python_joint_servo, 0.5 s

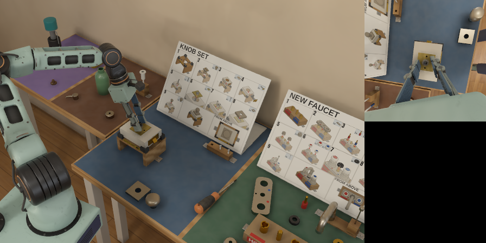R joints 116 -68 95 107 -122 -66 45, 506 4 939, 5 -30 -95, -99 -15 0, 34. Torso joints 356. Base. Camera -475 -615 1963, 68 31 -66, 42 -91 1
arm.servo_j([2.024, -1.190, 1.664, 1.871, -2.133, -1.148, 0.787])
arm.gripper.move(0.034)
torso.move(0.356)
base.move(0.000, 0.000, 0.000)

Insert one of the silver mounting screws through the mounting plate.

arm.servo_j([1.881, -1.018, 1.534, 2.106, -1.972, -0.950, 0.607])
